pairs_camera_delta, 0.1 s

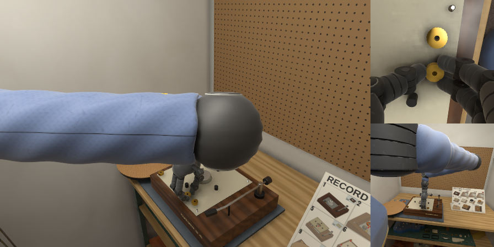R 11 266 963, 4 88 47, -82 30 -49, 12, tips 0 -18 176, 15 16 178, -15 17 178. Base. Camera 796, -5 -88 -47

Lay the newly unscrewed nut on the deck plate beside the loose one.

position x=+0 y=+0 z=+0 grip=+1 thumb thumb_x=+0 thumb_y=-2 thumb_z=+0 index index_x=+0 index_y=+1 index_z=+0 middle middle_x=+0 middle_y=+1 middle_z=+0 | base forward=+0 left=+0 turn_left=+0.0
